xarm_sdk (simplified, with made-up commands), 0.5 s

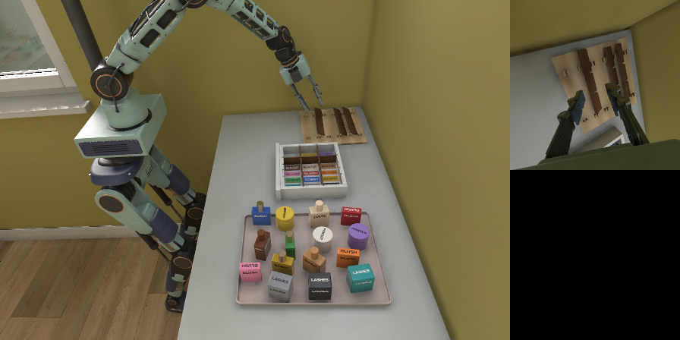R 653 211 920, 42 0 -91, 91 -1 42, 47. Base. Camera 548 -939 1589, -10 75 -65, 99 4 -10
arm.set_servo_cartesian([652.6, 211.3, 920.1, 155.0, -0.1, 89.4])
arm.set_gripper_position(288)
base.move(0.0, 0.0, 0.0)

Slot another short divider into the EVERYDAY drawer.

arm.set_servo_cartesian([659.5, 212.9, 890.8, 150.1, -0.1, 88.1])
arm.set_gripper_position(263)
base.move(-0.2, -0.2, 0.0)
